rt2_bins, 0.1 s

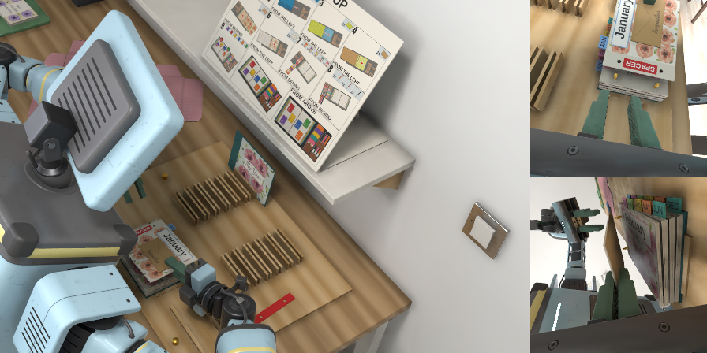R 334 -88 83, -18 97 -17, 0 -17 -99, 3. L 356 123 89, 0 -74 -67, -100 -1 0, 24. Base. Camera -156 -919 1380, 45 53 -72, 82 -56 10

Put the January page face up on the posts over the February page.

0 128 133 127 128 128 128 255 145 133 127 120 130 129 199 128 128 128
